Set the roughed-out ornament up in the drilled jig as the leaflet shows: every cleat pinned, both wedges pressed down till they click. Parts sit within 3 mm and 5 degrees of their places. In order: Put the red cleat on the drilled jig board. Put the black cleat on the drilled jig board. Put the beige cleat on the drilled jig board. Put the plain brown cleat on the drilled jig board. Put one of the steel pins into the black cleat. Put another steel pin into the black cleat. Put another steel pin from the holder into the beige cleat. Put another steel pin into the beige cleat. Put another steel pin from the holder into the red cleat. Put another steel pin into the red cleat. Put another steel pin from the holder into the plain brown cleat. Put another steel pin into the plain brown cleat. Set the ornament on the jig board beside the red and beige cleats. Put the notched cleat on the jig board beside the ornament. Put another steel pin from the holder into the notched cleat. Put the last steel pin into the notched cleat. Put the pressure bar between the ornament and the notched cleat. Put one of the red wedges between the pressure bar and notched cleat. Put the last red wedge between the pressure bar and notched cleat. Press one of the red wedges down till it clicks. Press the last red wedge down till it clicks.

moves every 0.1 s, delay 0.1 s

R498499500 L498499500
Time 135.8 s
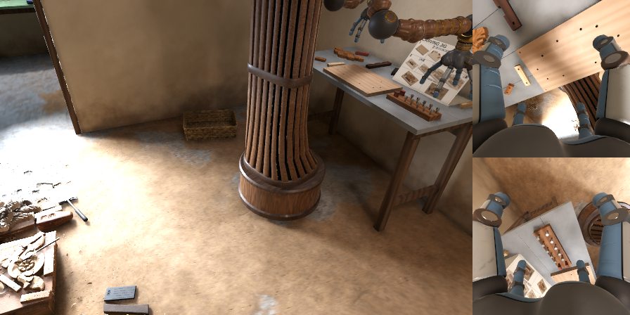C535 R743652603500600500435500576195t500390679i609500679m500609679r391500679e641578584 L704641777500600500565500424195t500610679i610500679m500390679r390500679e624577710

Le497506505
L499499500e492515514
Le490520519
Le489520521
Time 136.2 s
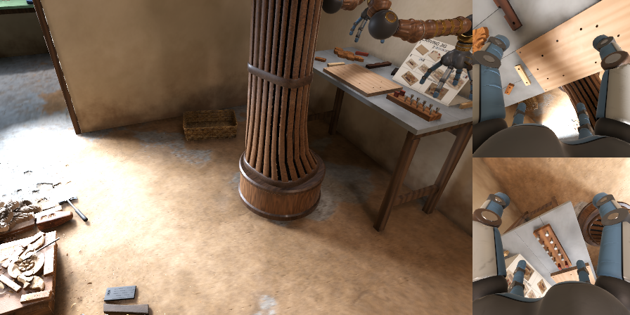C535 R743652603499600500435500576195t500390679i609500679m500609679r391500679e641577584 L704640777500600500565501424195t500610679i610500679m500390679r390500679e622580713

Le489519522
Le490517521
R499499500 Le491515521
Le492513522
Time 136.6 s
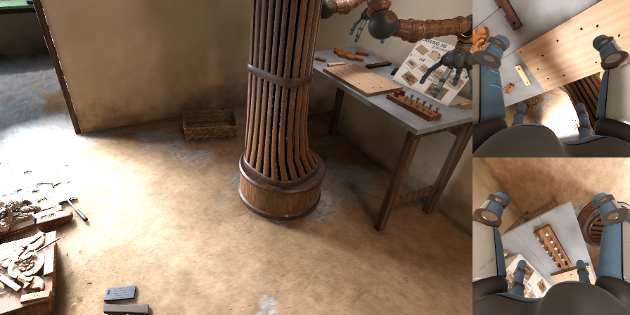C535 R743652603499600500435500576195t500390679i609500679m500609679r391500679e641578584 L704640777499600501565501424195t500610679i610500679m500390679r390500679e617589723

Le493512522
Le493511521
Le494510520
Le495509520
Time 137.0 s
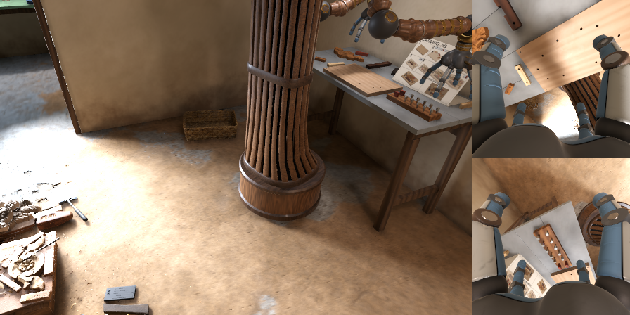C535 R743652603499600500435500576195t500390679i609500679m500609679r391500679e641577584 L704640777499600501565501424195t500610679i610500679m500390679r390500679e613595732

Le495508520
Le495506519
Le496505518
Le496505518
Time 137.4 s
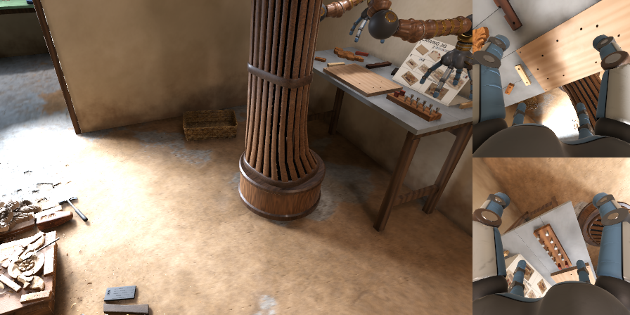C535 R743651603500600500435500576195t500390679i609500679m500609679r391500679e641578584 L704640777499600501565501424195t500610679i610500679m500390679r390500679e611599741

Le497504517
hold
hold
hold
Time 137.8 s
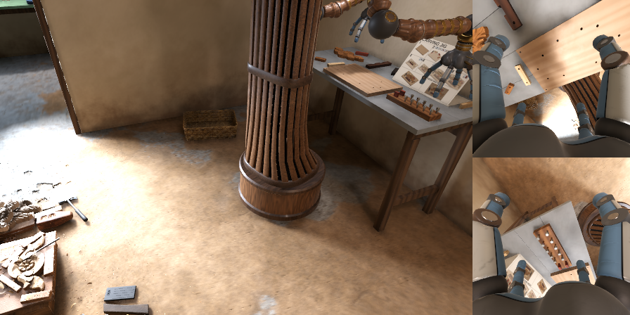C535 R743652603500600500435500576195t500390679i609500679m500609679r391500679e641578584 L704641777499600500565501424195t500610679i610500679m500390679r390500679e609601748

hold
L499499500
L501498499500502499500e502499504
L504496498500503499500e503498506
L507495498499504498500e506497505
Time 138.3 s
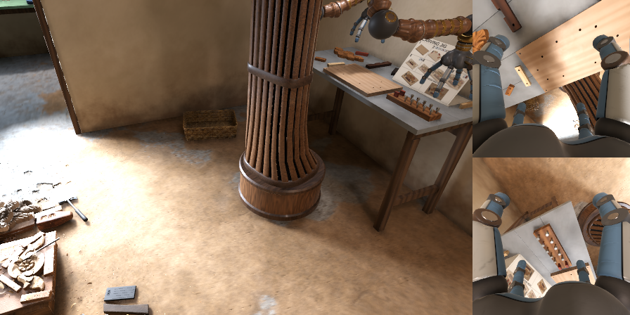C535 R743652603500600500435500576195t500390679i609500679m500609679r391500679e641578584 L705640776500600500563500423195t500610679i610500679m500390679r390500679e609601749

L509494497499505498500e507497506
L511494496500506498500e508497508
L512493496499507498500e508496510
L512493496499508498500e509495511
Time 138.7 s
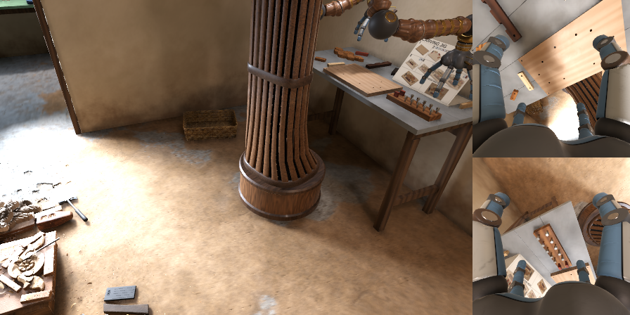C535 R743652603500600500435500576195t500390679i609500679m500609679r391500679e641578584 L710638775503600499557498418195t500610679i610500679m500390679r390500679e611600752

L513492497500509497500e508495513
L513493498500510497500e508495515
L512494498499510498500e509495516
L510495499499510498500e508495517
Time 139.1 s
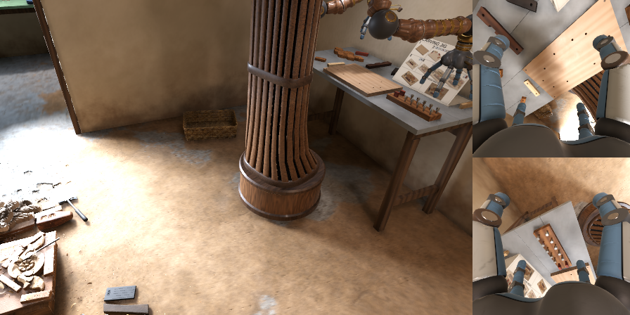C535 R743652603500600500435500576195t500390679i609500679m500609679r391500679e641577584 L717635773505600499544496410195t500610679i610500679m500390679r390500679e615598758

L508497500500510499500e507495518
L507499501501510499500e506495518
L505501502500510500500e505495518
L502502504500509500500e505495519
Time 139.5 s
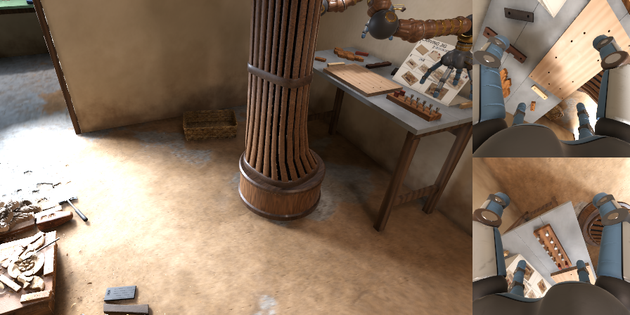C535 R743652603500600500435500576195t500390679i609500679m500609679r391500679e641578584 L721634773506600499529497404195t500610679i610500679m500390679r390500679e617596765

L501503505500508501500e503495519
L499505506500508501500e503495518
L498505506501507501500e502496517
L496506506501506502500e502496515
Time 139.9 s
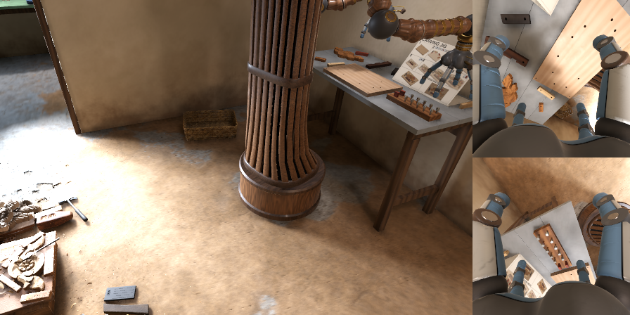C535 R743652603500600500435500576195t500390679i609500679m500609679r391500679e641577584 L722637775504600499516498401195t500610679i610500679m500390679r390500679e618594774

L495506506500506502500e501496513
L495506506500505501500e501497512
L496505505500503501500e501497510
L496504504500502501500e502497507
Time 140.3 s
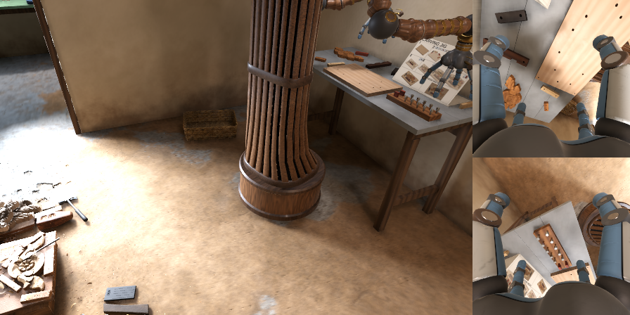C535 R743652603499600500435500576195t500390679i609500679m500609679r391500679e641577584 L721640778501600500508500400195t500610679i610500679m500390679r390500679e618593780

L497502503500502501500
hold
hold
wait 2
L497498500
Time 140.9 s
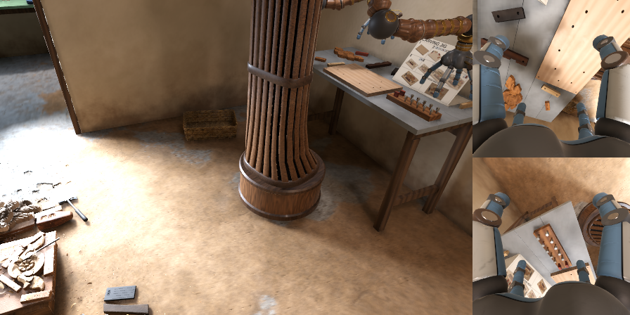C535 R743652603499600500435500576195t500390679i609500679m500609679r391500679e641577584 L720641779500600500506500400195t500610679i610500679m500390679r390500679e618593782

hold
hold
L498499501
hold
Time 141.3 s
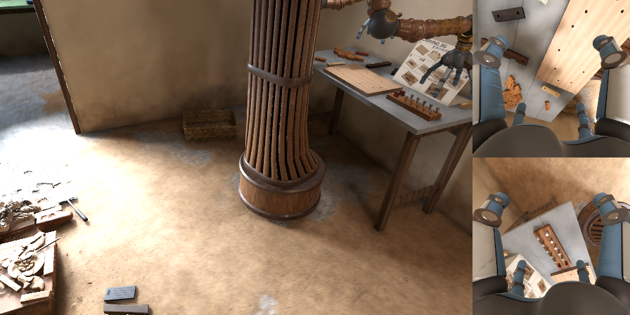C535 R743652603500600500435500576195t500390679i609500679m500609679r391500679e641577584 L720641779500600500506500400195t500610679i610500679m500390679r390500679e618593782

L498499500
hold
Le503501490
L499499500e503502482
Le503502480
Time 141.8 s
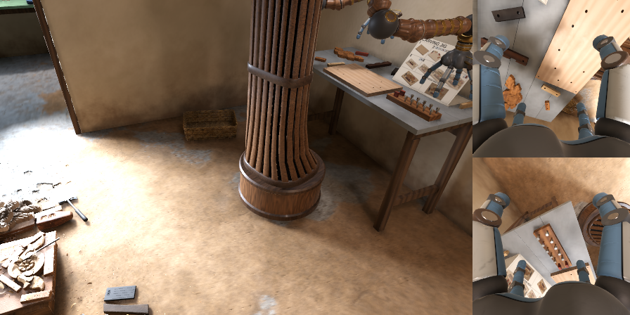C535 R743652603500600500435500576195t500390679i609500679m500609679r391500679e641578584 L720640779500600500506500400195t500610679i610500679m500390679r390500679e618593780

Le503501481
Le503501482
Le503500482
Le504500482
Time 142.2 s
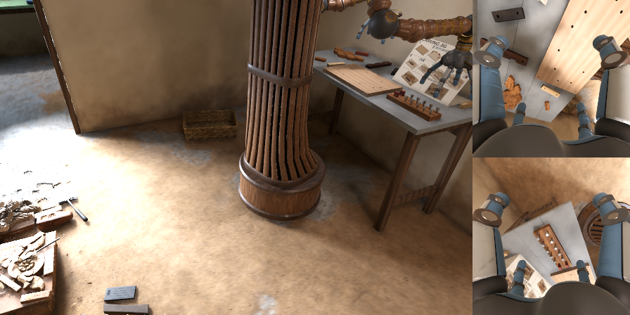C535 R743652603500600500435500576195t500390679i609500679m500609679r391500679e641577584 L720641779500600500506500400195t500610679i610500679m500390679r390500679e618594772

Le504499482
Le504498482
Le504498482
Le504498482
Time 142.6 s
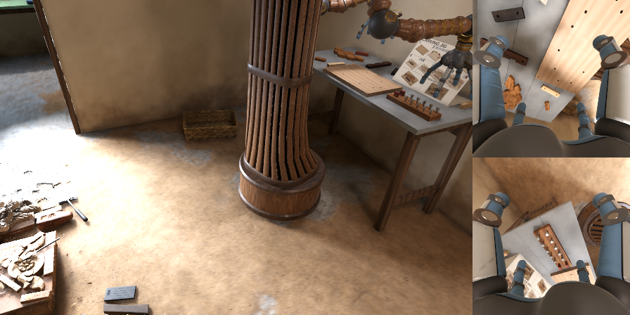C535 R743651603500600500435500576195t500390679i609500679m500609679r391500679e641577584 L720641779500600500506500400195t500610679i610500679m500390679r390500679e619595764

Le505497482
Le505496481
Le505495481
Le505495482
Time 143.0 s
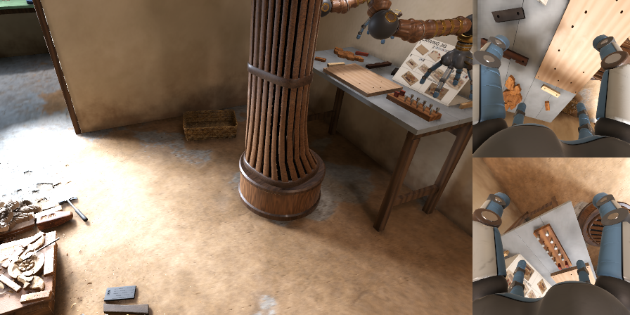C535 R743652603500600500435500576195t500390679i609500679m500609679r391500679e641578584 L720641779500600500506500400195t500610679i610500679m500390679r390500679e621594756

Le506494481
Le506493481
Le506492481
Le507492480
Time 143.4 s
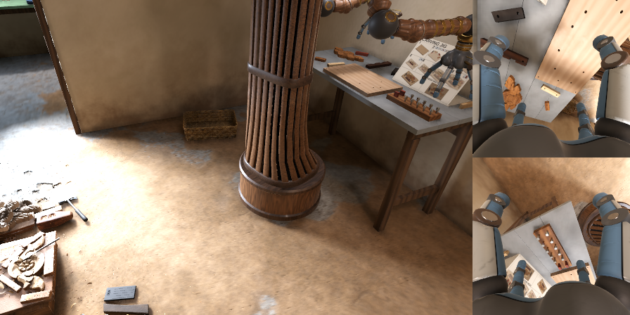C535 R743652603500600500435500576195t500390679i609500679m500609679r391500679e641577584 L720641779500600499506499400195t500610679i610500679m500390679r390500679e622592748

Le507491480
Le508490480
Le508489480
Le508488480
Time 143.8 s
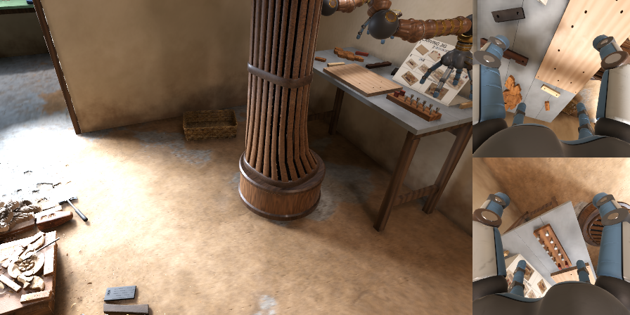C535 R743652603500600500435500576195t500390679i609500679m500609679r391500679e641578584 L720641779500600500506500400195t500610679i610500679m500390679r390500679e625588739

Le509486480
Le509485480
Le510484480
Le510483481
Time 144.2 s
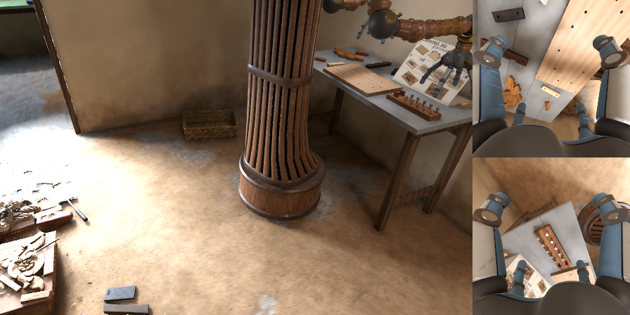C535 R743652603500600500435500576195t500390679i609500679m500609679r391500679e641577584 L720641779500600500506500400195t500610679i610500679m500390679r390500679e628583731

Le511481481
Le511480481
Le511480483
Le508485489
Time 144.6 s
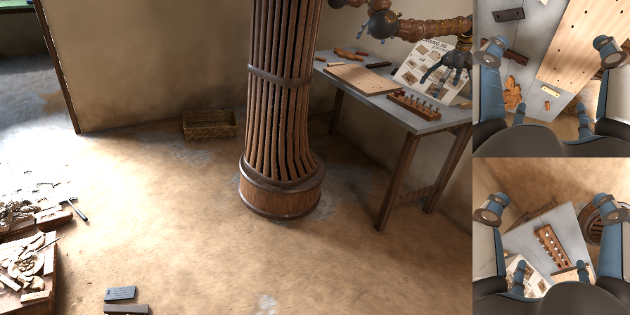C535 R743652603500600500435500576195t500390679i609500679m500609679r391500679e641578584 L720641779500600499506499400195t500610679i610500679m500390679r390500679e633576722

hold
hold
hold
R499499501 L497499501 B500500499
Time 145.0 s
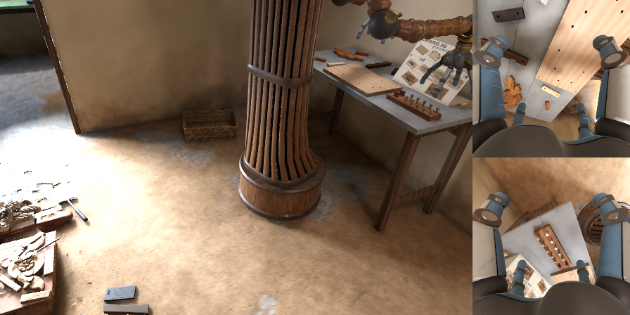C535 R743652603500600500435500576195t500390679i609500679m500609679r391500679e641578584 L720641779500600500506500400195t500610679i610500679m500390679r390500679e634572719

R500499503 L495499502 B501500497
R500499505500499500500 L493499503500499500500 B503500495
R501499507500498500500 L492499505500498500500 B504500493
R503499509500497500500 L490499508500497500500 B504500490
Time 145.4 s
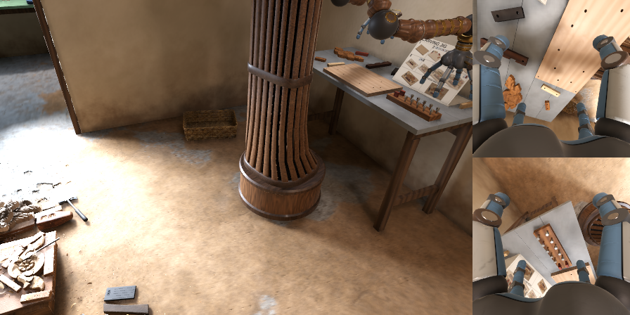C535 R743652603499600500435500576195t500390679i609500679m500609679r391500679e641578584 L719640779500600500506500400195t500610679i610500679m500390679r390500679e634573719

R503499511500497500500 L488499509500497500500 B505500488
R503499512500497499500 L485499509500497500500 B507500486
R504499514500497499500 L483499511500497500500 B507500484
R504499516500497500500 L483500513500497500500 B508500482
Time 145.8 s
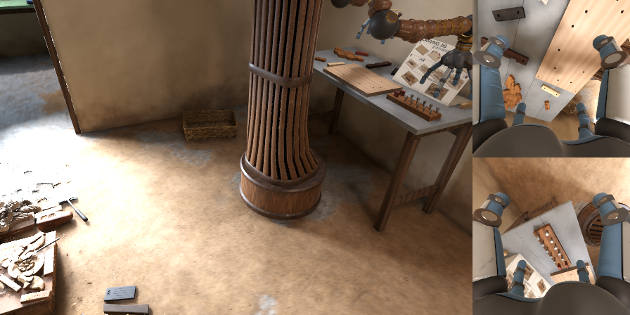C535 R744652603500600500435500576195t500390679i609500679m500609679r391500679e641578583 L719640779500600500506500400195t500610679i610500679m500390679r390500679e635576718

R505499517500496500500 L482500513500496500500 B509501481
R506499517500496500500 L480499513500496500500 B509501479
R505499519500496500500 L479500515500496500500e495504499 B509500478
R505498519500496500500 L478500515500495501500 B510500478
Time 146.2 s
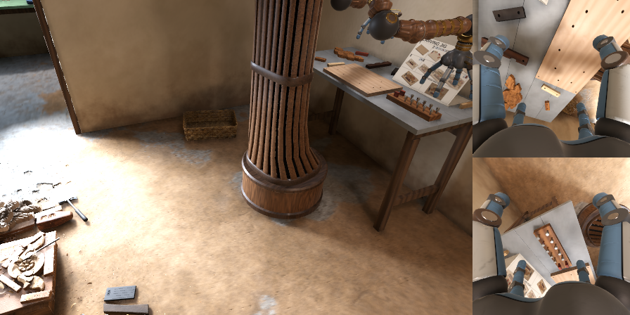C535 R744652603499600500435500576195t500390679i609500679m500609679r391500679e641578583 L719640779500600500506500400195t500610679i610500679m500390679r390500679e635578718

R506499519500495500500 L478499514500495501500 B510500478
R506499520500495499500 L478499515500496500500 B510500477
R506499520501495499500e511504505 L478499515500496500500 B510500477
R505499520501496500500 L478500515500495501500 B510500477
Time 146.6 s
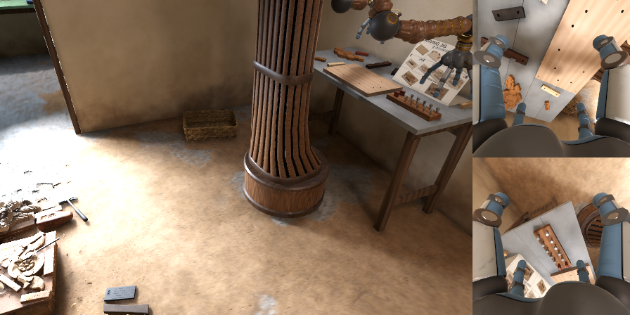C535 R744652603500600499435500576195t500390679i609500679m500609679r391500679e641579582 L719640779501600500506500400195t500610679i610500679m500390679r390500679e636581717

R505499520500496500500 L480499515500495501500 B510500478
R506499518500496500500 L480499514500496500500 B510500479
R506499517500496500500 L481500513500496500500 B509500480
R505499516500496499500 L482500513500496501500 B508500482
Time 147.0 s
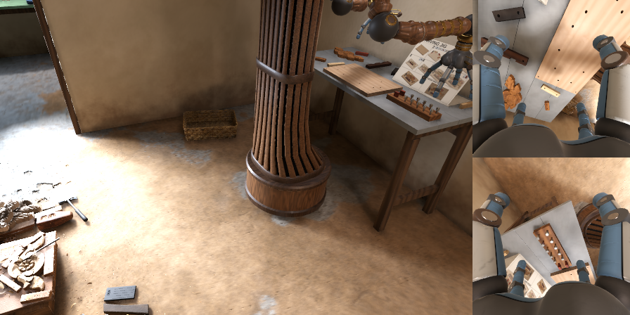C535 R744652603499600500435500576195t500390679i609500679m500609679r391500679e641580582 L719640779501600500506500400195t500610679i610500679m500390679r390500679e637584716

R503499514500497499500 L484499511500497501500 B507501484
R503498513500497500500 L485499510500497500500 B507501485
R503498512500497500500 L486499509 B506500486
R503499509500498500500 L489500508500498500500 B505500489
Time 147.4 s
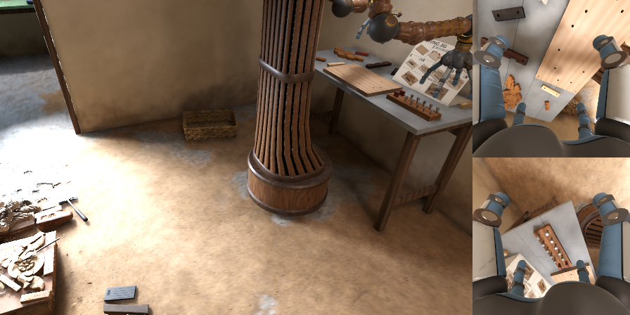C535 R743652603500600500435500576195t500390679i609500679m500609679r391500679e641580582 L719640779500600500506500400195t500610679i610500679m500390679r390500679e638586716

R502500507500498500500 L492500506 B504500492
R500499506 L493500505500499501500 B503500494
R499498504 L495499503e502497498 B502500496
L497499502500499500500
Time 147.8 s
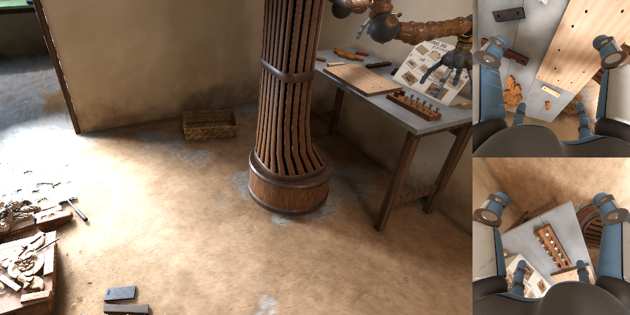C535 R744652603499600500435500576195t500390679i609500679m500609679r391500679e642580582 L719641779500600500506500400195t500610679i610500679m500390679r390500679e638587716

hold
hold
R499499500
hold
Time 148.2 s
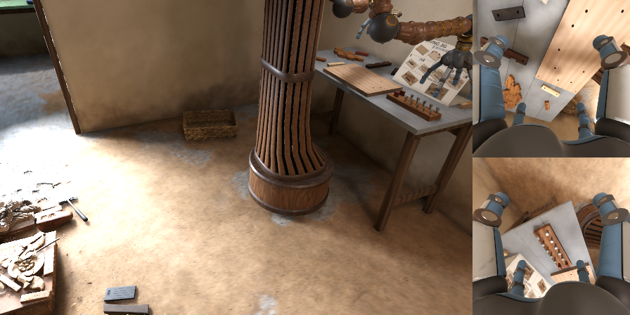C535 R744651603499600500435500576195t500390679i609500679m500609679r391500679e642580582 L719640779500600500506500400195t500610679i610500679m500390679r390500679e639586716

hold
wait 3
Re502504499 Le502503499
R499498501e503507498 Le504506498
Re503508497 L499498501e505508498
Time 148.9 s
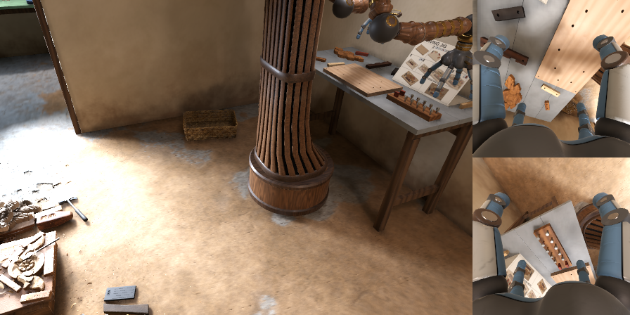C535 R744652603500600500435500576195t500390679i609500679m500609679r391500679e642582582 L719641779500600500506500400195t500610679i610500679m500390679r390500679e639588716

Re503508496 Le505508498
Re503510496 Le505509498
Re503511496 Le506511498
R498498501e504512496 Le506512498
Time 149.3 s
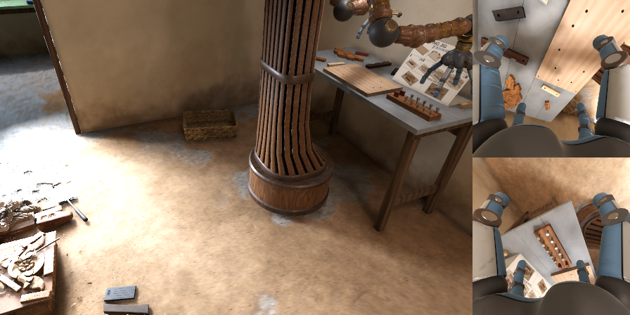C535 R744651603500600500435500576195t500390679i609500679m500609679r391500679e642585580 L719640779500600500506500400195t500610679i610500679m500390679r390500679e641591715

Re504513495 Le507512497
Re505514495 L498499500e508513497
Re505514495 Le508514498
R499499500e505514495 Le508513498
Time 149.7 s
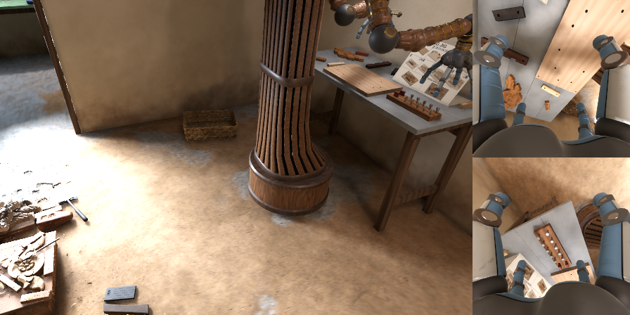C535 R744651603500600500435500576195t500390679i609500679m500609679r391500679e643591578 L719640779500600500506500400195t500610679i610500679m500390679r390500679e643597714

Re506514495 Le509513498
Re506514495 Le509513498
Re506513495 Le509513499
Re506513495 Le509512498
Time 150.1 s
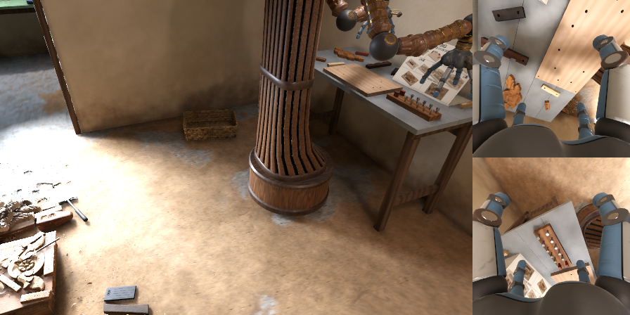C535 R744651603500600500435500576195t500390679i609500679m500609679r391500679e644597576 L719640779500600500506500400195t500610679i610500679m500390679r390500679e646603713

Re506514495 L499500501e510510496
Re507514495 Le511506493
Re506512496 Le510503492
R498500500e505509497 Le509501493
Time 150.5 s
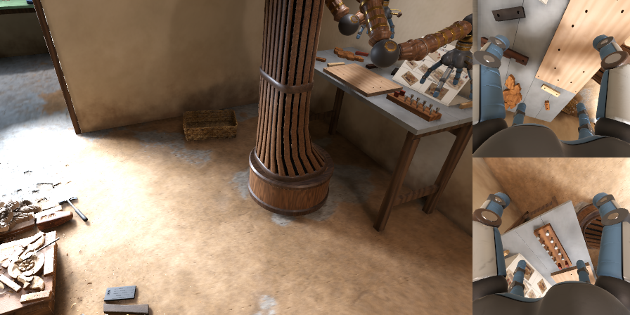C535 R744651603500600500435500576195t500390679i609500679m500609679r391500679e646604574 L719640779500600500506500400195t500610679i610500679m500390679r390500679e651608712

Re505507497 Le507501494
Re505506498 L498500501e505501495
Le504501496
R499500501
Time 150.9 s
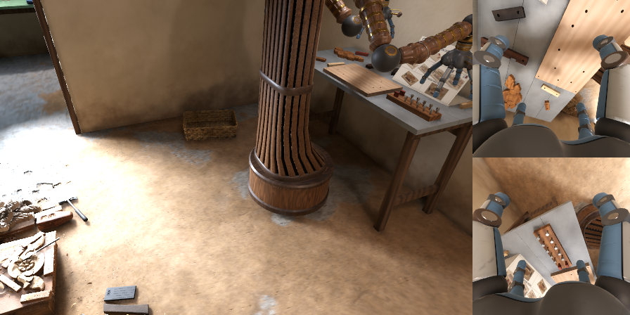C535 R744651603500600500435500576195t500390679i609500679m500609679r391500679e648607573 L719640779500600500506500400195t500610679i610500679m500390679r390500679e654609709

hold
hold
hold
hold
R499499501t500503500i497500500m500497500r503500500 L499503507500503500500t500497500i496500500m500504500r504500500e505494497
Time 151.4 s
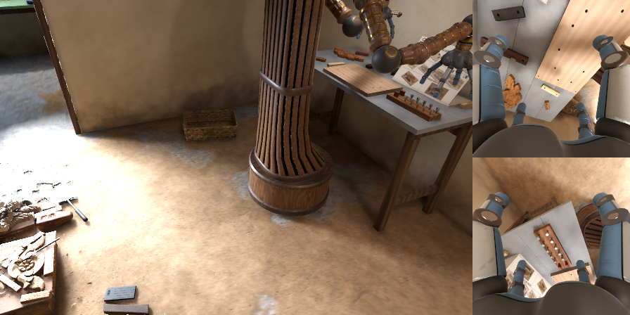C535 R744652603499600500435500576195t500390679i609500679m500609679r391500679e648608572 L719640779500600500506500400195t500610679i610500679m500390679r390500679e654609709

Rt500509500i491500500m500491500r509500500 L500506514500506500500t500491500i491500500m500509500r509500500e510487496
Rt500512500i488500500m500488500r512500500 L501509523500510500500t500488500i488500500m500512500r512500500e515484499
Rt500510500i489500500m500489500r511500500 L501512531500514500500t500490500i489500500m500511500r511500500e520482503
Rt500507500i489500500m500489500r511500500 L501514536500516500500t500493500i489500500m500511500r511500500e525478506
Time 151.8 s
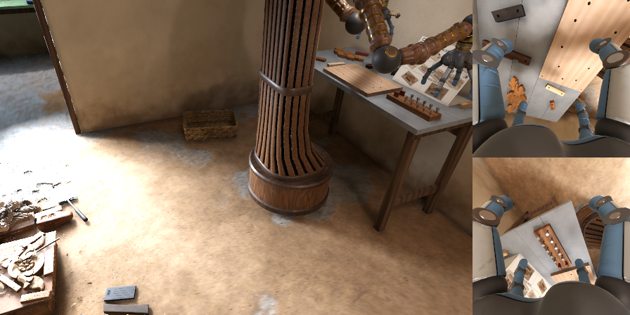C535 R744651603500600500435500576182t500399679i601500679m500601679r399500679e648608572 L720643785499600500497500400182t500601679i601500679m500399679r399500679e659604708

Rt500505500i489500500m500489500r511500500 L501515539500517499500t500495500i489500500m500511500r511500500e528474508
Rt500505500i489500500m500489500r511500500 L502515540501518499500t500495500i489500500m500511500r511500500e529472511
Rt500506500i489500500m500489500r511500500 L502515540501518500500t500494500i489500500m500511500r511500500e526481517
Rt500508500i489500500m500489500r511500500 L502515539501518500500t500492500i489500500m500511500r511500500e519500526
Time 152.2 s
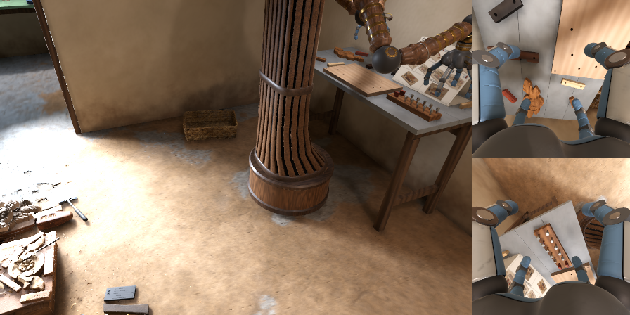C535 R744651603500600500435500576160t500408679i587500679m500587679r413500679e648608572 L721650802500600499470499404160t500593679i587500679m500413679r413500679e671593713

Rt500508500i489500500m500489500r511500500 L501516540501518499500t500492500i489500500m500511500r511500500e512513530
Rt500509500i489500500m500489500r511500500 L501516540501518499500t500491500i488500500m500512500r512500500
Rt500509500i489500500m500489500r511500500 L501516540501518499500t500491500i488500500m500512500r512500500
Rt500509500i488500500m500488500r512500500 L502516540500517499500t500491500i488500500m500512500r512500500
